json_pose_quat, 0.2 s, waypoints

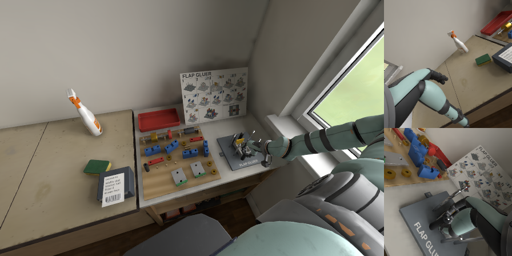R 306 -470 774, 2 3 -100, 100 8 2, 9, tips 13 29 104, 18 54 105, 3 48 104. L 338 395 1030, -1 0 -100, -100 0 1, 81, tips 13 10 103, 18 -89 104, 3 -90 105. Base. Head -27 44. Camera 118 -38 1385, 56 -33 -76, -46 -89 5
{"right": {"position": [0.306, -0.470, 0.774], "rotation": [0.003, -0.679, -0.734, -0.016], "gripper": 0.009, "thumb": [0.013, 0.029, 0.104], "index": [0.018, 0.054, 0.105], "middle": [0.003, 0.048, 0.104]}, "left": {"position": [0.338, 0.395, 1.030], "rotation": [0.002, 0.708, -0.706, -0.001], "gripper": 0.081, "thumb": [0.013, 0.010, 0.103], "index": [0.018, -0.089, 0.104], "middle": [0.003, -0.090, 0.105]}, "base": [0.000, 0.000, 0.000], "head": [-0.477, 0.771]}

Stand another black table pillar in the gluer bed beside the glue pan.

{"right": {"position": [0.305, -0.469, 0.773], "rotation": [0.002, -0.680, -0.733, -0.015], "gripper": 0.000, "thumb": [0.014, 0.033, 0.103], "index": [0.018, 0.050, 0.104], "middle": [0.003, 0.047, 0.104]}}
